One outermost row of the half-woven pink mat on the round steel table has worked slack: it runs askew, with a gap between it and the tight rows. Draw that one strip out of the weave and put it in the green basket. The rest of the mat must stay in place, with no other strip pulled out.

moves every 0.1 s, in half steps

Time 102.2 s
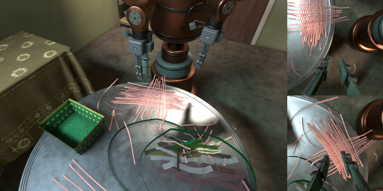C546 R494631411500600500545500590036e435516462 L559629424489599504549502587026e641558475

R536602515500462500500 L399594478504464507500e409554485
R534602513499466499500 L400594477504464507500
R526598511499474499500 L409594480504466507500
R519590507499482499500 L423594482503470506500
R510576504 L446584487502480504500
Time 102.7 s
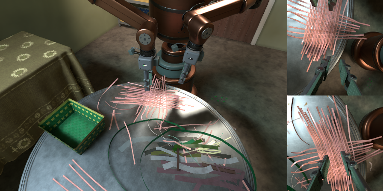C546 R499649413500600500526500596036e432538453 L542647420485599505529500596026e622570473

R506558503 L470570494500488503500
R501538501 L489546497
L497526500
hold
hold
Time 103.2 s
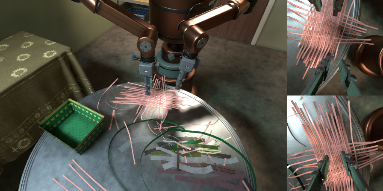C546 R499658414500600500525500597036e432546452 L538656419483598505524500597026e616576474

R501500501
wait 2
R501500501 L503500500500500500490
R501512501 L506510500500502500500
R503524500500502500500 L510522498
R503538500 L510536498500504500500
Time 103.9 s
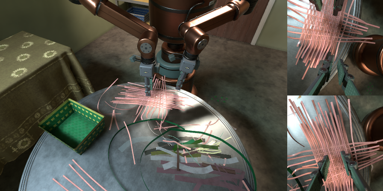C546 R500660414500600500525500597036e432548451 L539659419483598505525500597016e616577474

R503544500500504500500 L508544497
R501542501 L506542500
R500534500 L503536500
R500520500
L501512501
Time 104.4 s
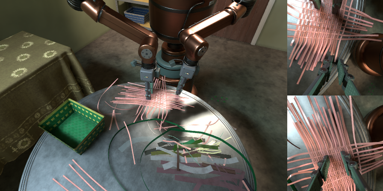C546 R500666414500600500527500596036e432555451 L540666419483598505526500596016e615581475

hold
L501504499500500500484
hold
hold
hold
hold
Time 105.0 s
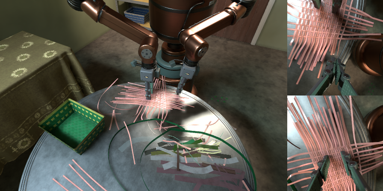C546 R500666413500600500527500596036e432555450 L540666419483598505526499596001e615581476

hold
hold
hold
hold
hold
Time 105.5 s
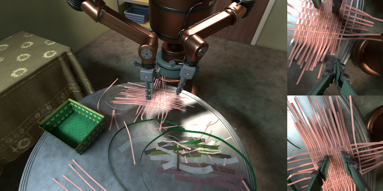C546 R500666413500600500527500596036e432555450 L540666419483598505526500596000e615581476

hold
hold
hold
L508498497e510490498
L520494494
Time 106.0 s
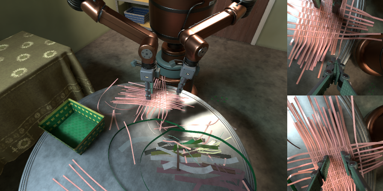C546 R500666413500600500527500596036e432555450 L540666419483598505526500596000e615581475

L535492489
L546492486
L567492481
L586490477
L601490472
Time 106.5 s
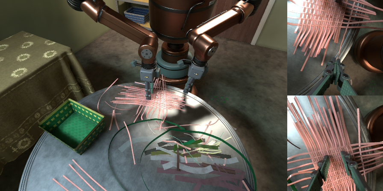C546 R500666413500600500527500596036e432555450 L549665417483598505526500596000e623579475

L607488469
L608488470
L608488470e561484508
L608490470
L610490469
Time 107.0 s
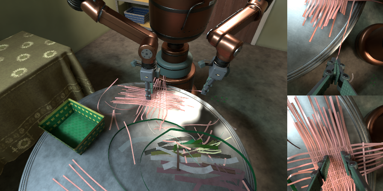C546 R500666413500600500527500596036e432555451 L572662410483598505526500596000e636577477

L610488469
L610488469
L610484469
R499510501 L604478469
R500496503 L586454471
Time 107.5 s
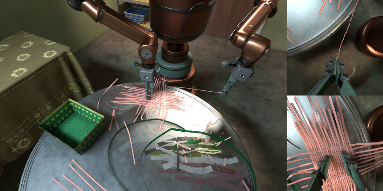C546 R500666413500600500527500596036e432555451 L593660404483598505526500596000e645575479

R501476501 L559428473e521452498
R503440500 L525402480
R507402498 L495390485
R508376500 L473394488
R510364498 L461406485
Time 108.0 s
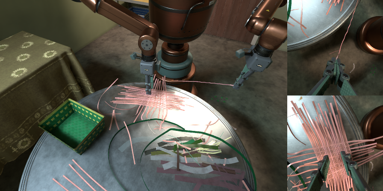C546 R501653413500600500527500596036e432544452 L600641399483598505526500596000e648565478

R513360498500500500500 L452424484
R523360497 L449436481
R544368492500500494500 L447450483
R569384486498502490500 L449462481
R597412479497502486500 L449470481
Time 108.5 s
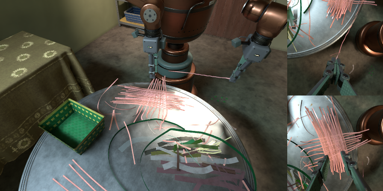C546 R507626412502600499527501596036e434526456 L590628396483598505526500596000e638558474

R618442474495504482500 L449474481
R632468471495504479500 L453476483
R639486470494504478500 L460480487e453480491
R639494470494504478500 L474486492
R631498473492504479500 L487492496497500500500
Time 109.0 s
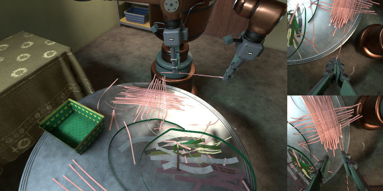C546 R533618406516599495530500596036e439547442 L581624392483598505526500596000e628555472

R606498476494504483500
R579500484495502487500
R545500490497502492500 L500498500500500500500
hold
hold
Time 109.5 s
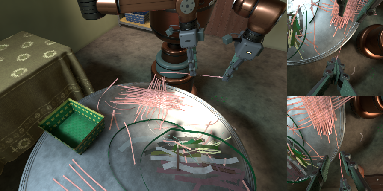C546 R548618402524597492532500595036e447559435 L581623392483598504526500596000e627554472

L501500501
L501500501
hold
hold
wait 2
R503506506500504500500
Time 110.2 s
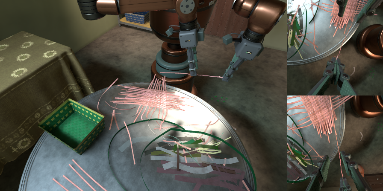C546 R548618402524597492532500595036e447559435 L581623392483598504526500596000e627554472

R506516511500508500500e500506500
R508536518500514500500e500512500
R509550520500516500486e503526500
R507554515
R504548510500508500500
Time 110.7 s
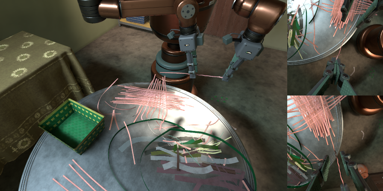C546 R549625405524597490539500592031e447562435 L581623392483598504526500596000e627554472

R502532504
hold
hold
R501500501500500500478
hold
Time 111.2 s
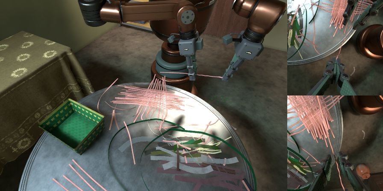C546 R550629406523597489541500591022e447565435 L581623392483598504526500596000e627554472

hold
hold
hold
hold
hold
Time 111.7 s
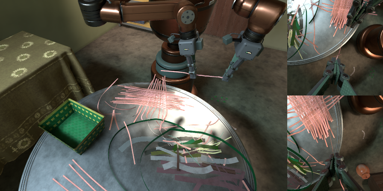C546 R550629406523597490541500591001e447565435 L581623392483598504526500596000e627554472

hold
hold
hold
hold
hold
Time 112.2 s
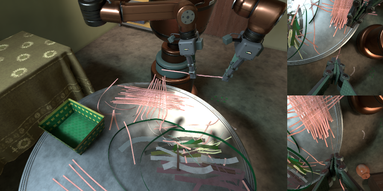C546 R550629406523597490541500591000e447565435 L581623392483598504526500596000e627554472

hold
hold
L501500501500500500516
hold
hold
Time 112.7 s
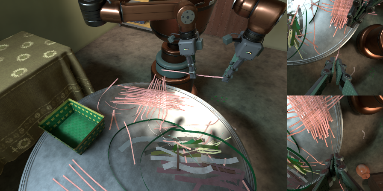C546 R550629406523597490541500591000e447565435 L581623392483598504526500596009e627554472

hold
R497500500 L500496500500500500540
R484500496499498501500 L500488500500500500540
R466500490500496503500 L503476500500500500540
R436500480500492508500 L506456508500500500540
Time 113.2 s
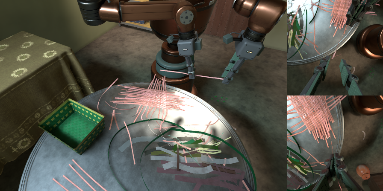C546 R548629405523597489540500592000e446564436 L581623392483598505526500596031e627553472

R407500470502490513500 L507440515500500500540
R384502462503488517500 L505436532500500500540
R372502458503488517500 L503440547500500500540
R366502455503486517500 L498454548500500500540
R364502454502486518500 L498466540501500501540
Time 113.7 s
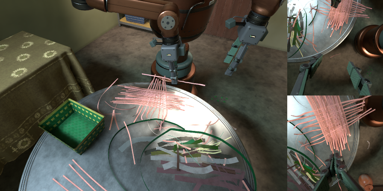C546 R525630397514599493532502595000e438550444 L581611398484599504526501596080e637548473

R363502455502486516500 L498480526501500501540
R363502455502486516500 L499492513501500501540
R363500455503486514500 L502498504501500501540
R366500455502486513500
R364502454502486513500
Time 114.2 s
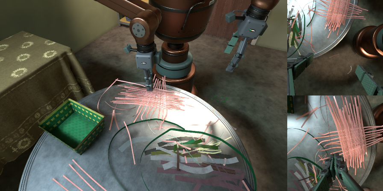C546 R497631388505600496522503597000e434537451 L581608401483598504526500596124e640547474

R364502454500486511500
R363502455502486510500
R363500455502486510500
R364500454502484507500
R363502455502484507500
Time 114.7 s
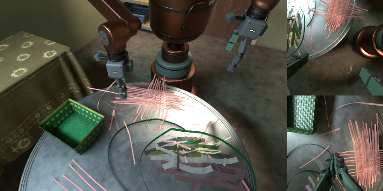C546 R470631378499600497512503599000e433531454 L581608401483598505526500596138e640547474

R365502457500486506500
R365502457500486506500
R366502455500486506500
R366502455502484507500
R363502455502484507500
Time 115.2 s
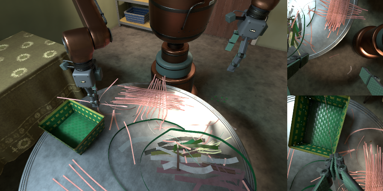C546 R442632369496600498502502600000e433534454 L581608401483598505526500596138e640547474

R364502454502486507500
R366508455500486506500
R374518458500486506500
R397544466500488506500
R426568474500490506500e529582458
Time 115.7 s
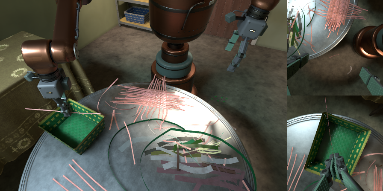C546 R415635360494600499492501600000e435550447 L581608401483598504526500596138e640547474

R463588484
R490596490
R508600497
R517596500 L500498503
R518582501
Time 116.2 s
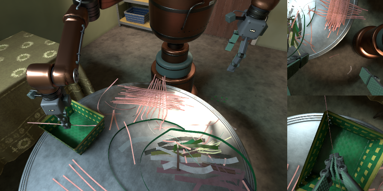C546 R411654358492600499489500599000e439564442 L581608401483598505526500596138e640547474

R516564501
R510540501
hold
hold
hold
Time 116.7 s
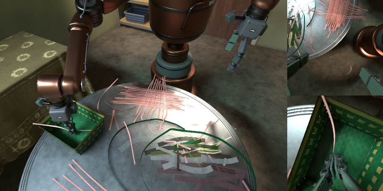C546 R413663358492600499489500599000e441569442 L581608401483598505526500596138e640547474

hold
hold
hold
hold
R501496501
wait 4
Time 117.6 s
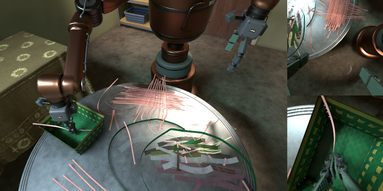C546 R414662358492600499489500599000e440569442 L581608401483598505526500596138e640547474

R500498500500498500524
hold
hold
hold
hold
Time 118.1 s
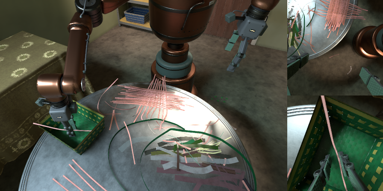C546 R413662358492600499488500599024e441569442 L581608401483598505526500596138e640547474

hold
R500490503500500500512
R500478503
R500452503
R501422501
R500394500500502500540
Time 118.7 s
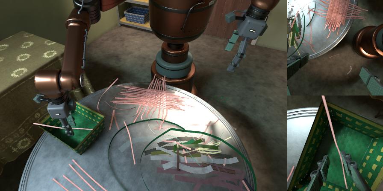C546 R413658358492600499488500599036e439564443 L581608401483598505526500596138e640547474

R501378501500500500540
R501372501500500500540
R501374501500500500540e492426509
R501390501501500499534
R500414503
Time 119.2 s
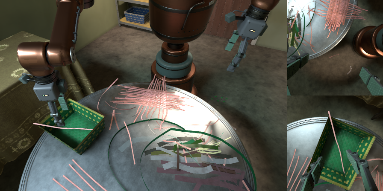C546 R413632358491600498488501599073e436549446 L581608401483598505526500596138e640547474

R501444501
hold
hold
hold
hold
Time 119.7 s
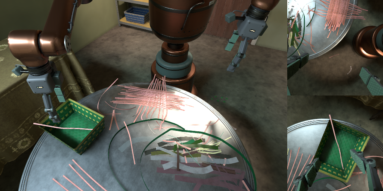C546 R413625358492600499488500599090e436547446 L581608401483598505526500596138e640547474

hold
hold
hold
hold
hold
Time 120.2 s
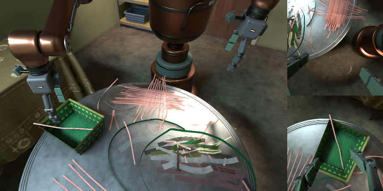C546 R413625358492600499488500599090e436547446 L581608401483598505526500596138e640547474

hold
hold
hold
hold
hold
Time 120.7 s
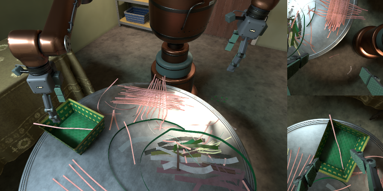C546 R413625358492600499488500599090e436547446 L581608401483598505526500596138e640547474

done
